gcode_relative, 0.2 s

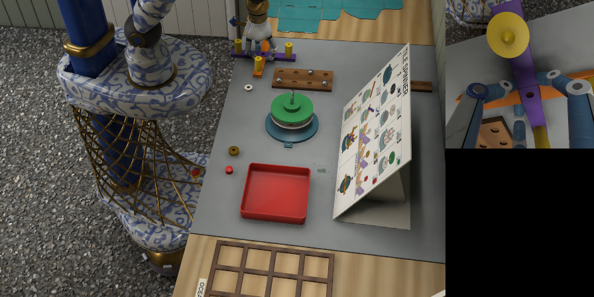R 309 269 15, 0 -1 -100, 47 88 -1, 33, tips 0 -10 145, 27 17 145, -28 15 146. Base. Camera 983 -1106 1228, -36 58 -73, 89 46 -7

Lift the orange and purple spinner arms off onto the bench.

G91 G1 X0.8 Y-0.8 Z-0.8 A0.0 B0.0 C0.0 S18.4
M100 (thumb) 1.0 -15.6 12.0
M100 (index) 22.3 13.8 15.4
M100 (middle) -24.6 15.0 17.4
